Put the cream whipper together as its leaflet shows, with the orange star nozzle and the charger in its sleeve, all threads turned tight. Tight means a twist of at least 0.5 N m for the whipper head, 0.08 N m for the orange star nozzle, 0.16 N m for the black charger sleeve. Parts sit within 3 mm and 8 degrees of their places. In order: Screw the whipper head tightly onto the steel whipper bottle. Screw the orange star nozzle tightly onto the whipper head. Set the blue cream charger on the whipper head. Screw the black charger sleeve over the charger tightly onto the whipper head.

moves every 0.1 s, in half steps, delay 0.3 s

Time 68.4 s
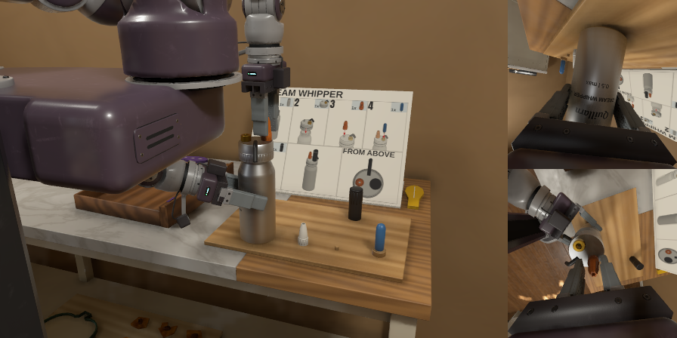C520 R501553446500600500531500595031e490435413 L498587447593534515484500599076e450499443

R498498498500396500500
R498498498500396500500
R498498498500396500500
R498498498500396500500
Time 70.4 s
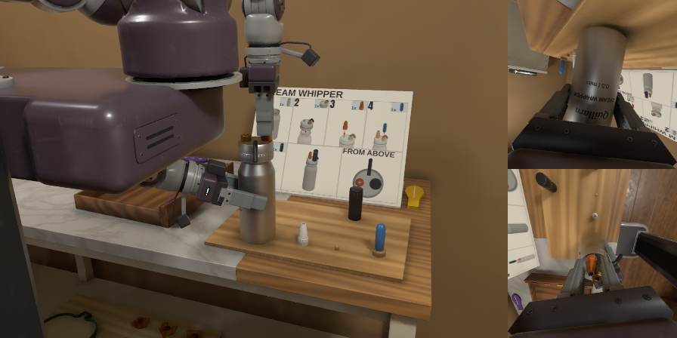C520 R501553446500600500488500401031e490435413 L498587447593534515484500599076e450499443

hold
hold
R498498498500514500500
R498498498500538500500
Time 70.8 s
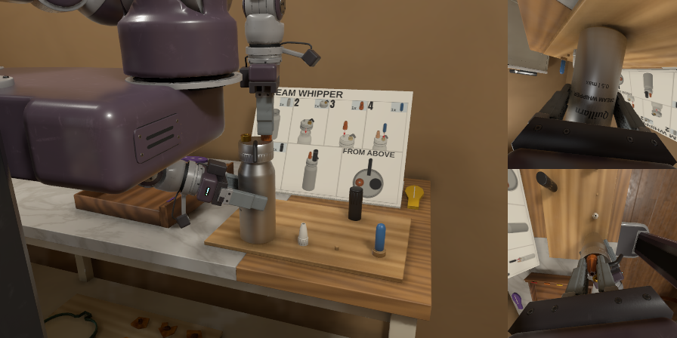C520 R501553447500600500488500401020e490435413 L498587447593534515484500599076e450499443

R498498498500566500500
R498498498500590500500
R498498498500602500500
R497500496500608500500
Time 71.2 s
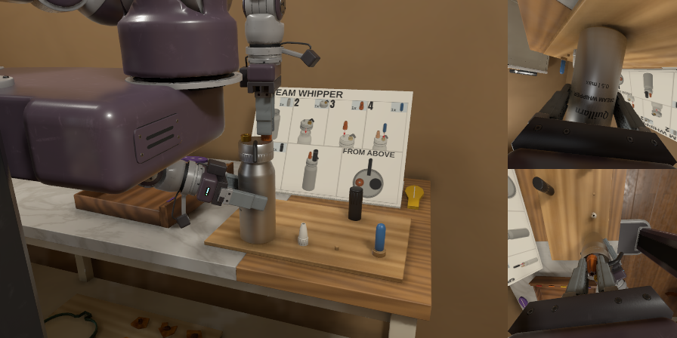C520 R501553447500600500469500405020e490435413 L498587447593534515484500599076e450499443

R497500496498608500500
R497500496498608500500
R497500496500608500500
R497500496500610500500
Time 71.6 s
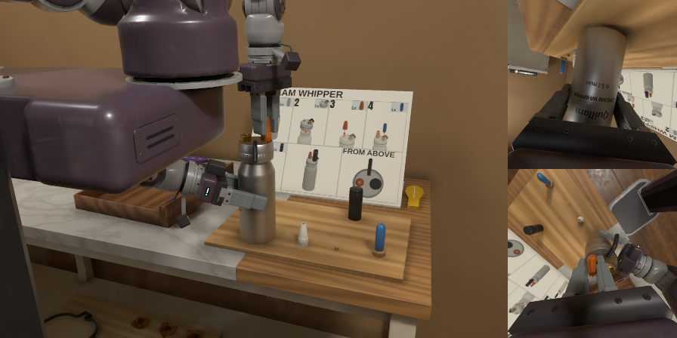C520 R501553447500600501417500444020e490435413 L498587447593534515484500599076e450499443

R497500496500610502500
R497500496500608502500
R495500497498608502500
R495500497498610502500
